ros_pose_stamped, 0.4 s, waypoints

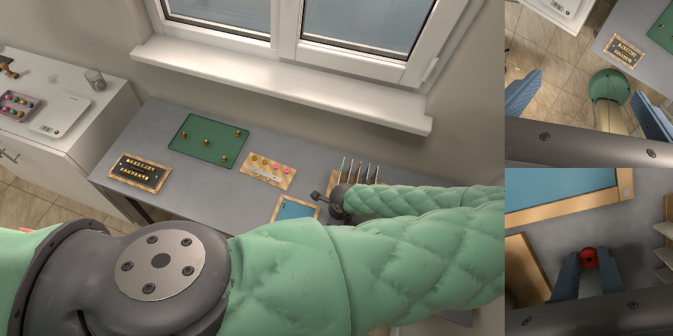R 437 -541 775, 0 0 -100, 95 -31 0, 22. L 678 423 1416, 0 0 -100, 0 -100 0, 110. Base. Camera 46 -337 1783, 51 7 -85, 7 -100 -4
right_pose: {position: {x: 0.4375, y: -0.5410, z: 0.7752}, orientation: {x: -0.808, y: -0.589, z: 0.001, w: 0.002}}
right_gripper: {position: 0.0223}
left_pose: {position: {x: 0.6779, y: 0.4232, z: 1.4162}, orientation: {x: -1.000, y: 0.000, z: 0.001, w: 0.000}}
left_gripper: {position: 0.1100}
base: {forward: 0.0000, left: 0.0000, turn_left: 0.000}

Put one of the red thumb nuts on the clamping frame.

right_pose: {position: {x: 0.4386, y: -0.5353, z: 0.8200}, orientation: {x: -0.807, y: -0.591, z: 0.001, w: 0.002}}
right_gripper: {position: 0.0000}
left_pose: {position: {x: 0.6776, y: 0.4228, z: 1.4165}, orientation: {x: -1.000, y: 0.000, z: 0.001, w: 0.000}}
